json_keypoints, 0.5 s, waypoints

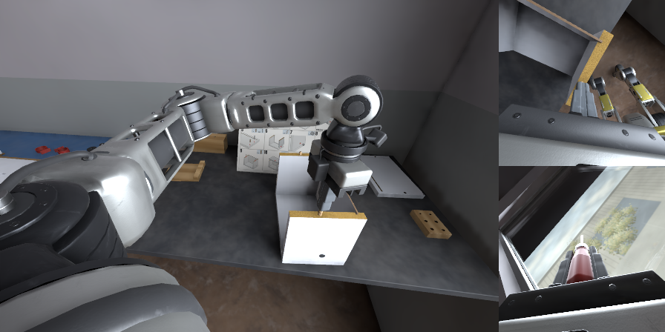R 270 -397 1044, -4 -71 70, -46 -61 -65, 27. L 411 161 1015, 1 0 -100, -55 -83 0, 0. Base. Head 46 35. Camera 100 63 1312, 57 58 -58, 71 -70 0
{"right": {"points": [275.1, -312.0, 959.8, 281.1, -383.0, 1059.2, 259.7, -411.6, 1029.0]}, "left": {"points": [409.7, 161.2, 1135.1, 405.0, 153.0, 1015.1, 416.1, 169.7, 1015.1]}, "base": [0.0, 0.0, 0.000], "head": [0.795, 0.616]}

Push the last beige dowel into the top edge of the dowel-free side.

{"right": {"points": [274.9, -311.3, 959.7, 278.8, -385.6, 1055.7, 262.1, -408.1, 1031.9]}, "left": {"points": [410.9, 161.9, 1107.1, 405.0, 153.0, 987.2, 416.1, 169.7, 987.0]}, "base": [0.3, -0.2, 0.000], "head": [0.794, 0.616]}
